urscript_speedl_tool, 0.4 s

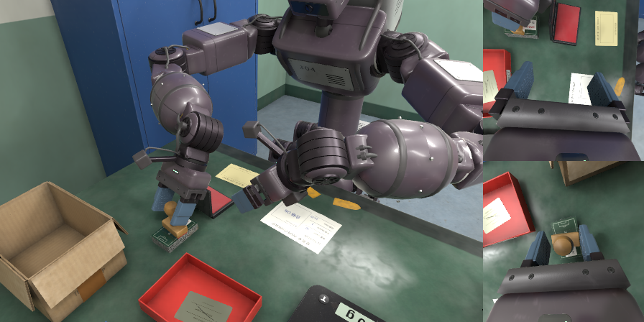R -153 441 478, -39 82 -42, -74 -1 67, 52. L 27 389 481, -52 73 45, 68 3 73, 94. Camera 512, -1 56 83, 100 2 0

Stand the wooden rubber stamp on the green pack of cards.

speedl(in_tool([0.026, 0.002, -0.080, 0.00, 0.00, 0.00]), a=5) # right
rq_move(115) # right
speedl(in_tool([0.000, 0.000, 0.000, 0.00, 0.00, 0.00]), a=5) # left
rq_move(0) # left
